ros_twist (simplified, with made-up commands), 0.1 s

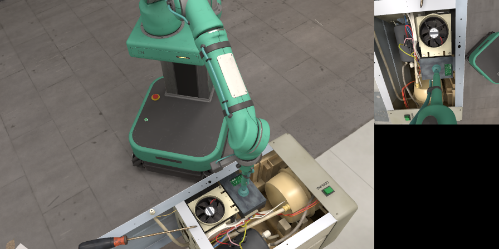R 629 422 758, 0 0 -100, -64 -77 -1, 40. Camera 1120 466 1766, -56 -22 -80, -26 96 -8

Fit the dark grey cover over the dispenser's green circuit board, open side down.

twist: {linear: {x: 0.001, y: -0.002, z: 0.070}, angular: {x: 0.00, y: 0.00, z: 0.00}}
gripper: {position: 0.040}
